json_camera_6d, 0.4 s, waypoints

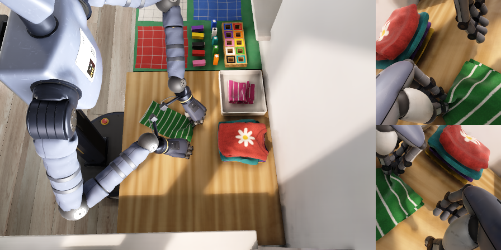R -36 98 1240, 0 29 96, 100 -7 2, 35, tips 15 22 125, 21 72 125, 4 72 125, -13 73 122, -28 75 109. L 25 -9 1306, -1 41 91, -75 -60 26, 0, tips 15 -37 125, 21 -52 126, 2 -49 126, -13 -46 122, -28 -49 109. Base. Camera 1985, 1 -37 -93
{"right": {"position": [-0.036, 0.098, 1.240], "rotation": [-0.076, -0.954, 0.289, 0.997, -0.073, 0.021], "gripper": 0.035, "thumb": [0.015, 0.022, 0.125], "index": [0.021, 0.072, 0.125], "middle": [0.004, 0.072, 0.125], "ring": [-0.013, 0.073, 0.122], "little": [-0.028, 0.075, 0.109]}, "left": {"position": [0.025, -0.009, 1.306], "rotation": [-0.656, 0.685, -0.316, -0.755, -0.602, 0.261], "gripper": 0.000, "thumb": [0.015, -0.037, 0.125], "index": [0.021, -0.052, 0.126], "middle": [0.002, -0.049, 0.126], "ring": [-0.013, -0.046, 0.122], "little": [-0.028, -0.049, 0.109]}, "base": [0.000, 0.000, 0.000]}

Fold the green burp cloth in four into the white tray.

{"right": {"position": [-0.027, 0.087, 1.245], "rotation": [-0.076, -0.953, 0.293, 0.997, -0.073, 0.022], "gripper": 0.035, "thumb": [0.015, 0.022, 0.124], "index": [0.021, 0.072, 0.125], "middle": [0.004, 0.072, 0.125], "ring": [-0.013, 0.072, 0.122], "little": [-0.028, 0.075, 0.109]}, "left": {"position": [0.025, -0.010, 1.305], "rotation": [-0.648, 0.635, -0.420, -0.756, -0.600, 0.261], "gripper": 0.000, "thumb": [0.019, -0.074, 0.107], "index": [0.019, -0.031, 0.117], "middle": [0.005, -0.039, 0.121], "ring": [-0.013, -0.047, 0.122], "little": [-0.028, -0.049, 0.109]}, "base": [0.000, 0.000, 0.000]}
